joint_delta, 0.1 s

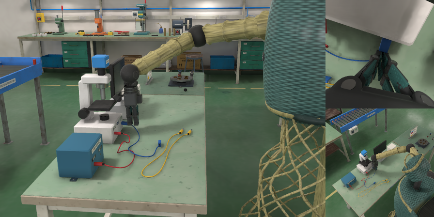R joints 79 33 80 92 -99 -76 53, 764 -87 48, -2 -1 -100, 14 -99 1, 5. Torso joints 753. Base. Camera 263 1352 598, 23 -92 -31, -97 -24 -1

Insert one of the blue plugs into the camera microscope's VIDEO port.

R502499501495487511502495 B500500500
